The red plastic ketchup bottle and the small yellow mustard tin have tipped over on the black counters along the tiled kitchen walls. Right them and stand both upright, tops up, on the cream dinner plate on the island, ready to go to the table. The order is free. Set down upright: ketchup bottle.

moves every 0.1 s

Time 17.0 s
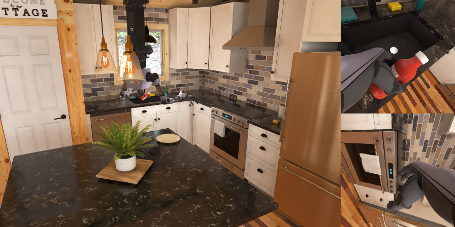C517 R582711999551560438578497562075t515502625i525591626m505592625r485592622l463591609e482691999 L400716999566570472507458410047t515486624i523424625m505424625r486422621l466422609e329687999

L548492487507514491500l499503500
L548492487507514491500l499503500
L549491486507514491500l499503500
L549491485507513491500l499503500
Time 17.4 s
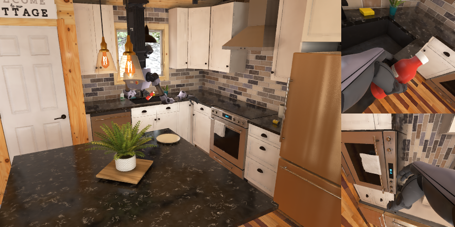C517 R582711999551560438578497562075t515502625i525591626m505592625r485592622l463591609e482691999 L422712999568564465482469407047t515486625i523424625m505424625r486422621l466422609e345692999

L547490484507513491500l499503500
L546490483507513491500l499503500
L547488483507513490500l499503500
L546488483507512491500l499504500
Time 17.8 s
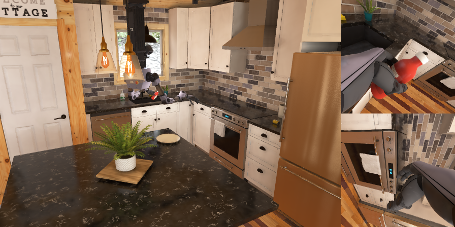C517 R582711999551560438578497562075t515502625i525591626m505592625r485592622l463591609e482691999 L442708999569559458460483410047t515486625i523424625m505424625r486422621l466423609e360694999

L546488482508512491500l499504500
L545489481507512491500l499504500
L539489483506510492500l499504500
L531490487505508494500m500510498l499504500
